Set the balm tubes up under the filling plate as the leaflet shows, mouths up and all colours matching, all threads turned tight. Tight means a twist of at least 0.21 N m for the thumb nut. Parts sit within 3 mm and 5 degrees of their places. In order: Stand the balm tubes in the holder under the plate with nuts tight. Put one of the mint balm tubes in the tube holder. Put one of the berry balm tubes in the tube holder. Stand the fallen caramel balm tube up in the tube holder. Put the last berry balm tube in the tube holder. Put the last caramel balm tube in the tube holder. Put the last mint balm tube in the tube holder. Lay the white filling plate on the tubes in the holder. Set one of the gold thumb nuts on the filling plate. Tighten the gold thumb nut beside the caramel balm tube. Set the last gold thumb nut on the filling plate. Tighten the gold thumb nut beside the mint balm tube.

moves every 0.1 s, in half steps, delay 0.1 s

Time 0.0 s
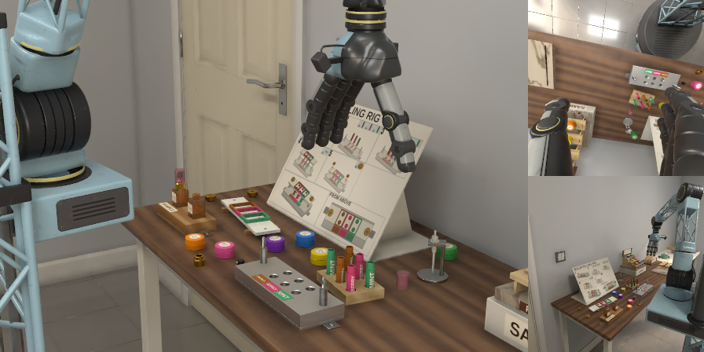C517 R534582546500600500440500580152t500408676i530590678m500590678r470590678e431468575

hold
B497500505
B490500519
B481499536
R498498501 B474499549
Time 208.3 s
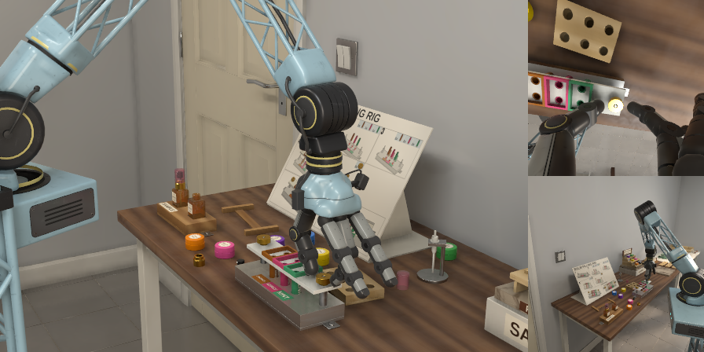C517 R522641564502600498574498433038t500468676i530625657m500530678r470622659e460493626

R499502498500406500500e489478451
R500506500499410502500t500502500m500499500r500503498
R500506500500442500500t500505500m500495500
Rt500509500m500492500
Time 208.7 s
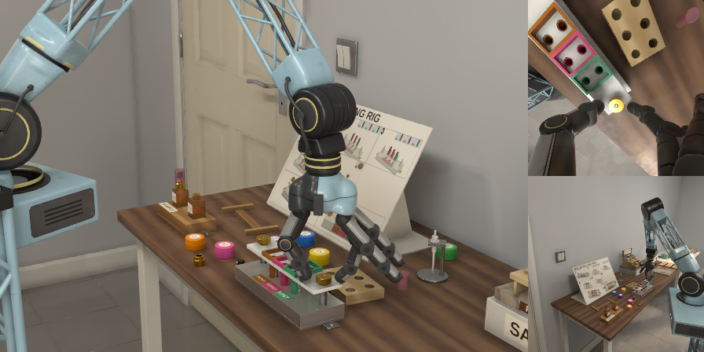C517 R522641564502600499599498487038t500468676i530625657m500529678r470623659e459490618

R499500502500498500500t500511500m500490500
Rt500504500m500497500
Rt500504498i500498502m500492497r500498502
Rt500512495i500493506m500481492r500493506
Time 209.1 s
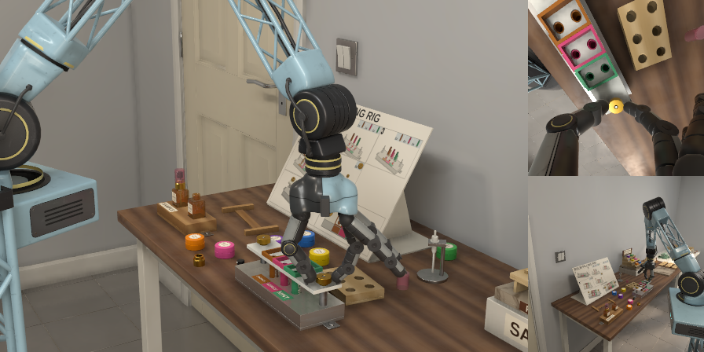C517 R522642564502600499600498497024t500476677i530625657m500523678r470624657e459489617

Rt500519491i500493506m500470486r500493506
Rt500519492i500492506r500492506
Rt500520492i500492506m500470487r500492506
R500500500500502500500i500492506r500492506
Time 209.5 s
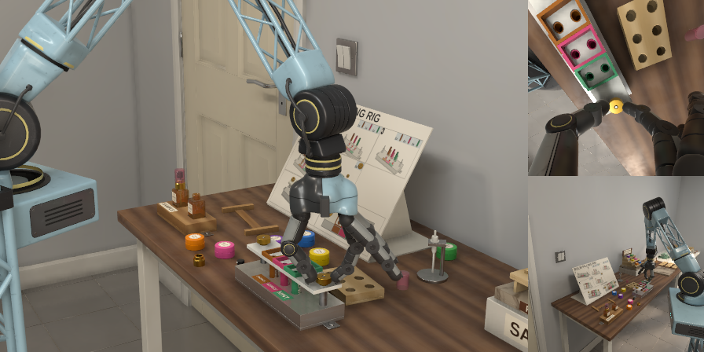C517 R522642564502600499600498497021t500477675i530618663m500521677r470617663e459490617

R500500500500514500500i500492505r500492505
R500502500500528500500i500492505r500492505
R500502500500536500500i500492505r500492505
R500500500500538500500i500492505r500492505
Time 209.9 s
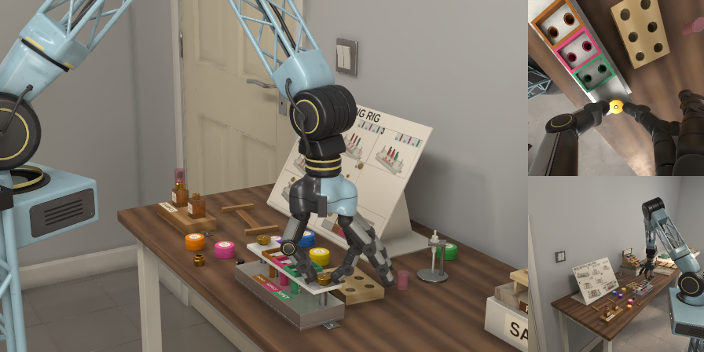C517 R522642564502600499599498486021t500477675i530607670m500521677r470607670e459490618

R500502500500538500500i500493504r500493504
R500502500500536500500
R500500500500524500500
R500502500500510500500
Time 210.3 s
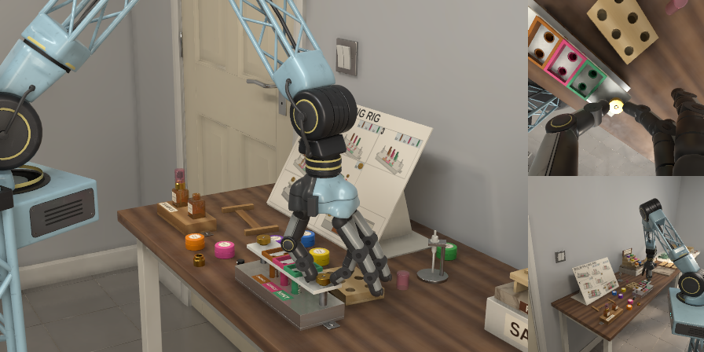C517 R522642564502600499591498458021t500477675i530599675m500521677r470599675e460492622

hold
hold
R500500500500514500500
R500500500500526500500
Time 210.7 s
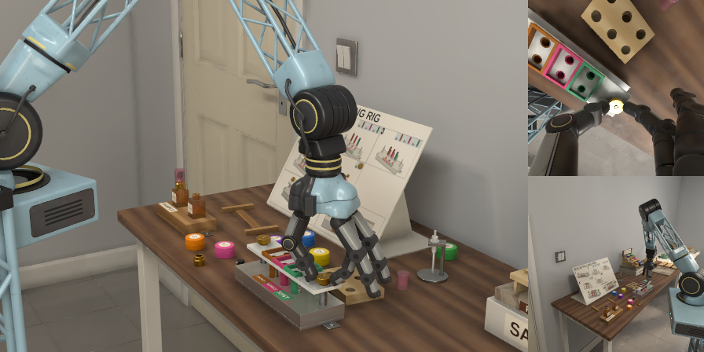C517 R522642564502600499590498456021t500477675i530599675m500521677r470598675e460493623

R500502500500530500500
R501502502500528500500e507510519
hold
R503500505501506498500
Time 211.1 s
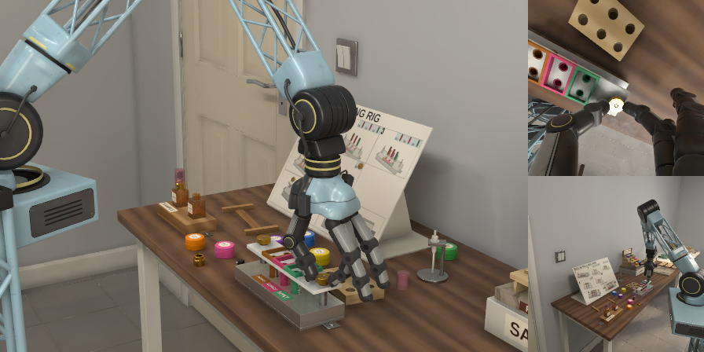C517 R521642564501600498579498439020t500477675i530599675m500521677r470598675e461494626

R503500503
hold
Rt500515495i500499500m500477491
Rt500505498m500492497
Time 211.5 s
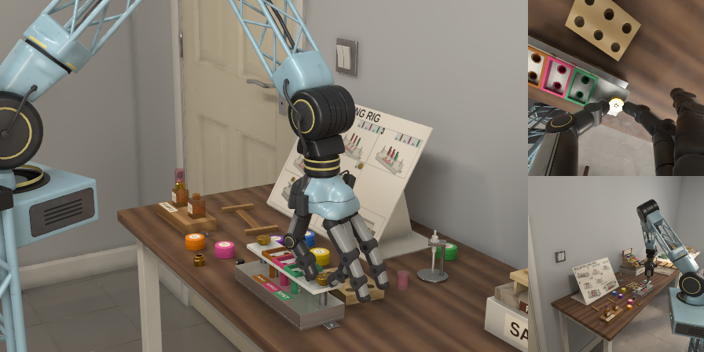C517 R521642564502600499579498438021t500477675i530598675m500521677r470598675e461494625

R503498505t500499500i500501500m500500501
R503496505i500501500m500501500
R503496503500494500500
R501498502500460500500t500499500m500500499
R500500500499430502500t500501500i500524483m500497499r500524484e491484466
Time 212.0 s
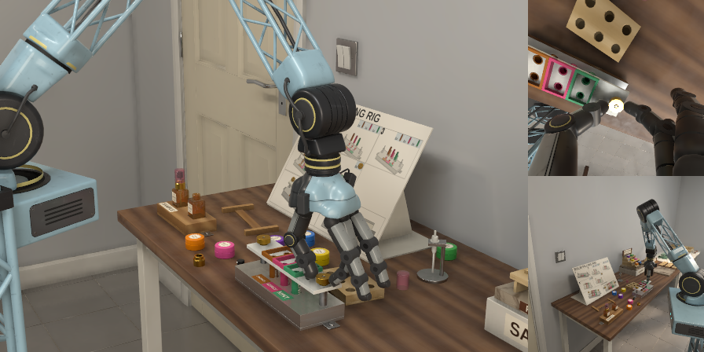C517 R522641564502600499580498440025t500475676i530599675m500524678r470598675e461493626

R499498498500446500500t500509497i500521486m500485495r500522485
R500500500500478500500t500516494i500510493m500474490r500510493
Rt500520492i500492505m500469486r500496503
Ri500492506m500471487r500492506
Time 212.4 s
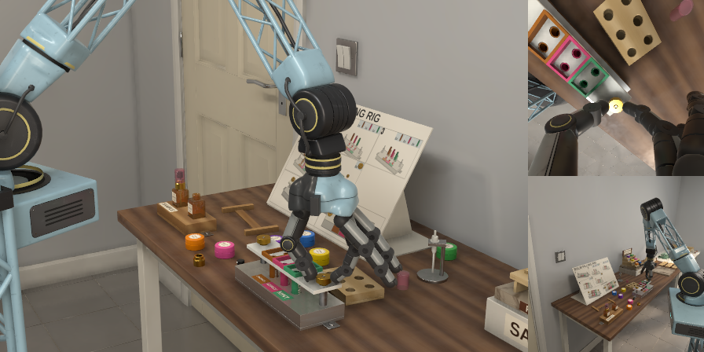C517 R522641564502600499596498471021t500477675i530616664m500521677r470616664e459491620

Ri500492505m500471487r500492505
R500502500500502500500i500492505r500492505
R500502500500514500500i500492505r500492505
R500502500500528500500i500492505r500492505
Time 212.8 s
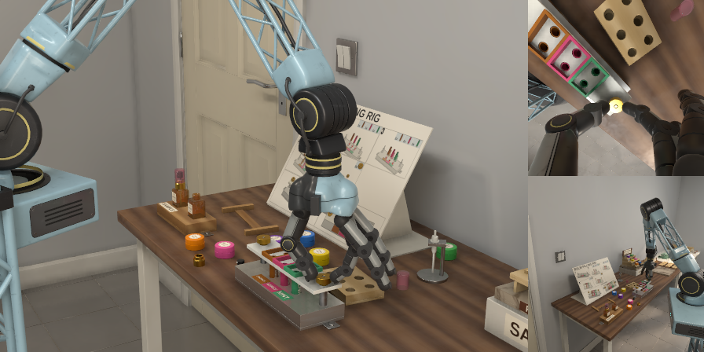C517 R522641564502600499595498469020t500477675i530605671m500521677r470606671e459491621

R499504502500536500500i500493503
R499504502500536500500
R500504500500526500500
Ri500498501m500470487
